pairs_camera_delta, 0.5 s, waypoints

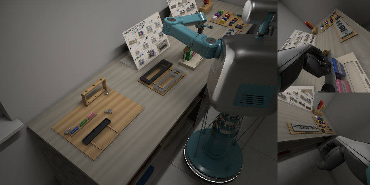R 928 -407 1682, -1 70 72, 13 -71 69, 35, tips 15 22 124, 24 72 125, 7 72 125. L 464 -436 1797, -1 70 71, -27 68 -68, 25, tips 16 -27 124, 24 -67 125, 7 -67 125. Base. Camera 1139, 1 -70 -72

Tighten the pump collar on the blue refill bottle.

R: position x=+0 y=+0 z=+0 grip=+1 thumb thumb_x=+0 thumb_y=+0 thumb_z=+0 index index_x=+0 index_y=+0 index_z=+0 middle middle_x=+0 middle_y=+0 middle_z=+0 | L: position x=-1 y=-1 z=+0 rotation rx=+0.0 ry=+33.5 rz=+33.8 grip=-16 thumb thumb_x=+1 thumb_y=-26 thumb_z=-9 index index_x=-2 index_y=+15 index_z=-5 middle middle_x=-1 middle_y=+13 middle_z=-5 | base forward=+0 left=+0 turn_left=+0.0
